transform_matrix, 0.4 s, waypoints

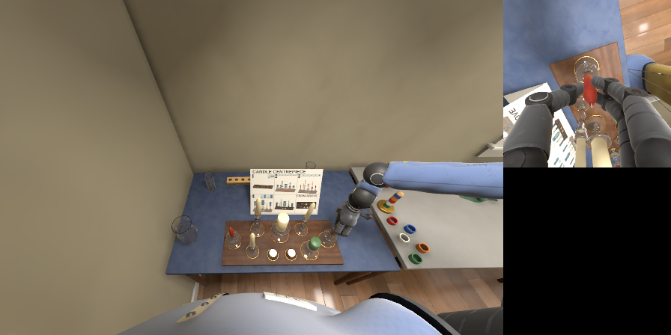R 473 -429 184, -4 2 -100, -93 37 4, 10, tips 0 -16 176, 15 16 177, -15 17 177. Base. Camera 135 -10 985, 68 0 -74, -1 -100 -1
matrix: -0.366 -0.930 -0.036 0.473 -0.930 0.366 0.019 -0.429 -0.005 0.041 -0.999 0.184; gripper: 0.010; thumb: 0.000 -0.016 0.176; index: 0.015 0.016 0.177; middle: -0.015 0.017 0.177
base: 0.000 0.000 0.000

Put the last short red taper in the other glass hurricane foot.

matrix: -0.367 -0.930 -0.035 0.473 -0.930 0.366 0.020 -0.429 -0.005 0.040 -0.999 0.167; gripper: 0.000; thumb: 0.000 -0.007 0.172; index: 0.015 0.010 0.175; middle: -0.015 0.009 0.175
